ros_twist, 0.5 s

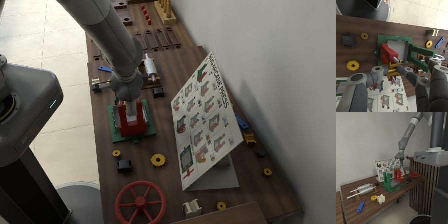R 301 278 188, -14 29 -95, -47 82 32, 17, tips 0 -20 173, 30 95 176, 0 21 178, -30 94 177. Base. Camera 599 -328 845, -18 66 -73, 97 26 0

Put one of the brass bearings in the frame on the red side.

twist: {linear: {x: 0.000, y: -0.001, z: -0.141}, angular: {x: 0.00, y: 0.00, z: 0.00}}
gripper: {position: 0.003}
thumb: {thumb_x: 0.000, thumb_y: 0.000, thumb_z: 0.000}
index: {index_x: 0.000, index_y: 0.000, index_z: 0.000}
middle: {middle_x: 0.000, middle_y: 0.000, middle_z: 0.000}
ring: {ring_x: 0.000, ring_y: 0.000, ring_z: 0.000}
cmd_vel: {linear: {x: 0.000, y: 0.000}, angular: {z: 0.000}}
